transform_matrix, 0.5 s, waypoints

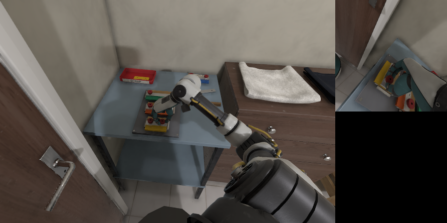R 448 -351 58, 0 0 -100, 65 76 0, 18, tips 15 30 124, 25 63 125, 6 64 124, -10 40 63, -21 39 57. Base. Head -39 44. Camera 69 -57 611, 53 -45 -72, -63 -77 2
matrix: -0.757 0.653 -0.002 0.448 0.653 0.757 -0.003 -0.351 0.000 -0.004 -1.000 0.058; gripper: 0.018; thumb: 0.015 0.030 0.124; index: 0.025 0.063 0.125; middle: 0.006 0.064 0.124; ring: -0.010 0.040 0.063; little: -0.021 0.039 0.057
base: 0.000 0.000 0.000
head: -0.688 0.771

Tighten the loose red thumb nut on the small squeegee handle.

matrix: 0.089 0.996 -0.002 0.447 0.996 -0.089 0.000 -0.350 0.000 -0.002 -1.000 0.058; gripper: 0.003; thumb: 0.017 0.047 0.118; index: 0.022 0.052 0.122; middle: 0.005 0.054 0.122; ring: -0.010 0.040 0.058; little: -0.021 0.039 0.054
head: -0.686 0.772
